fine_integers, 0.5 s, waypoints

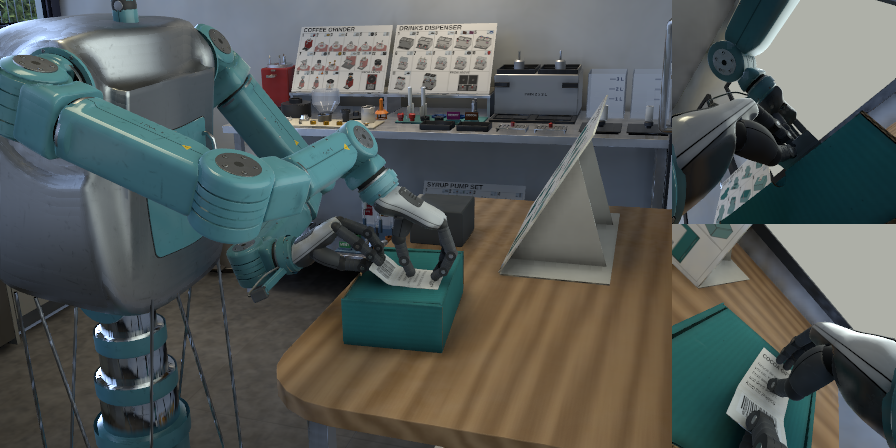R 523 38 93, 3 0 -100, 100 3 3, 25, tips 15 26 124, 21 67 125, 4 66 125. L 446 37 102, 92 3 -38, -38 -1 -93, 0, tips 15 -39 125, 22 -51 126, 5 -51 124. Base. Camera 759 -1071 539, -31 90 -31, 95 31 -5
52336,3804,9250,21772,22334,331,2549,1520,2609,12407,2088,6670,12533,420,6645,12509,44561,3680,10166,-15084,14622,-9801,0,1548,-3917,12460,2189,-5062,12563,462,-5130,12430,0,0,0

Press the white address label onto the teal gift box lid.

52298,3746,7400,21868,22245,402,2469,1520,2656,12392,2118,6746,12534,419,6638,12512,44523,3644,10225,-15074,14616,-9825,0,1748,-4917,12060,2107,-4533,12365,474,-4758,12238,4,2,2
